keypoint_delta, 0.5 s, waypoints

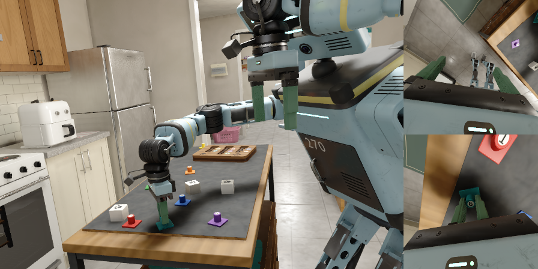R -155 400 844, 1 100 0, -38 0 93, 21. L 129 87 566, 0 100 0, -26 0 97, 110. Base. Camera 1275, -2 18 98, 100 10 0

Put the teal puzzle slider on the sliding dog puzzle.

R501486502497500506502500492
